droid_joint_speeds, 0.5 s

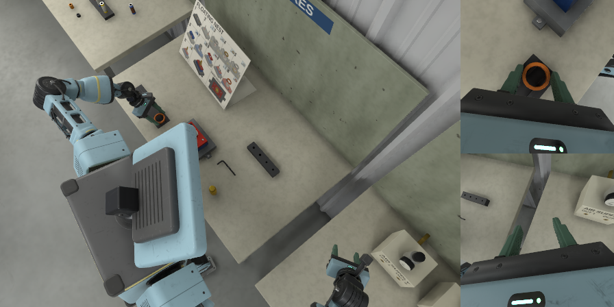R joints 71 72 -38 97 -86 72 -17, 530 -415 276, 52 39 -76, 59 -81 0, 58. L joints 76 108 -105 109 -44 36 -92, 258 501 26, 35 -48 -81, -81 -59 0, 53. Torso joints 492. Base. Camera 210 -311 1390, 16 33 -93, 85 -53 -4

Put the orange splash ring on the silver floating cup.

[0.00, 0.00, 0.00, 0.00, 0.00, 0.00, 0.00, 0.47, -0.03, 0.06, 0.12, 0.07, -0.06, 0.05, 0.11, 0.61, 0.000, 0.000, 0.000, 0.000]
